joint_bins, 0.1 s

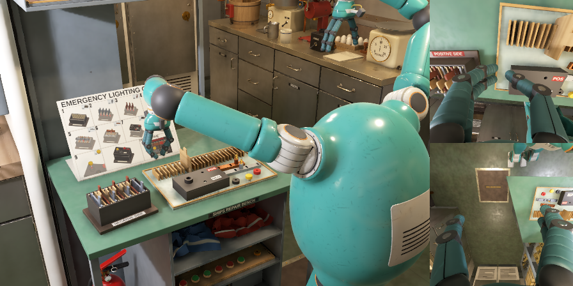R joints 155 79 -104 92 135 -114 -44, 329 -271 457, 0 0 -100, 0 100 0, 126, tips 0 -75 146, 12 74 147, -12 74 147. L joints 112 73 -109 83 -68 79 -67, 512 369 142, -1 5 -100, -3 -100 -5, 12, tips 0 15 146, 12 -14 147, -12 -15 147. Torso joints 482. Base. Camera -717 938 843, 75 -49 -45, -55 -83 -1

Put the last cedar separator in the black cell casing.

130 128 129 128 128 127 129 255 128 128 128 128 128 128 128 128 128 133 117 125 123 133 127 131 25 128 128 128 128 128 128 128 128 128 127 128 128 128
